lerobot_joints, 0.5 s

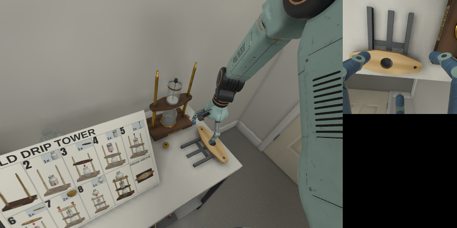R joints 30 38 109 8 27 -13, 391 -238 110, 0 1 -100, 91 -40 -1, 112, tips 0 -64 147, 55 32 147, -55 32 147. Torso joints 285. Base. Camera 118 194 657, 54 -43 -72, -51 -85 13
{"j1.pos": 29.9, "j2.pos": 38.1, "j3.pos": 108.8, "j4.pos": 8.3, "j5.pos": 27.4, "j6.pos": -13.2, "grip.pos": 79, "thumb_x.pos": 0.0, "thumb_y.pos": -64.2, "thumb_z.pos": 146.6, "index_x.pos": 55.2, "index_y.pos": 31.8, "index_z.pos": 146.5, "middle_x.pos": -55.2, "middle_y.pos": 32.0, "middle_z.pos": 146.9, "t1.pos": 285.0, "forward.pos": 0.0, "left.pos": 0.0, "turn_left.pos": 0.0}

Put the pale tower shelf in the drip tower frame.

{"j1.pos": 31.9, "j2.pos": 43.4, "j3.pos": 108.5, "j4.pos": 9.7, "j5.pos": 22.6, "j6.pos": -8.1, "grip.pos": 79, "thumb_x.pos": 0.0, "thumb_y.pos": -64.3, "thumb_z.pos": 146.6, "index_x.pos": 55.5, "index_y.pos": 31.6, "index_z.pos": 146.8, "middle_x.pos": -55.9, "middle_y.pos": 31.6, "middle_z.pos": 146.6, "t1.pos": 285.0, "forward.pos": 0.0, "left.pos": 0.1, "turn_left.pos": 0.0}
